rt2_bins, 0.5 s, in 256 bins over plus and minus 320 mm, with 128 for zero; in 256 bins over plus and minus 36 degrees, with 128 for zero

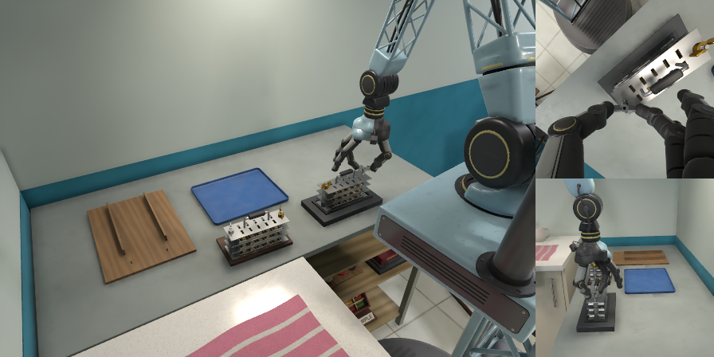R 488 -118 957, -1 0 -100, 74 68 -1, 33, tips 0 -30 176, 30 95 176, 0 27 178, -30 94 176. Base. Camera -162 745 1590, 67 -49 -56, -58 -82 1

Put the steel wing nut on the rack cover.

0 128 128 125 128 128 128 224 128 128 128 128 128 128 128 128 128 128 128 128 128 128 128
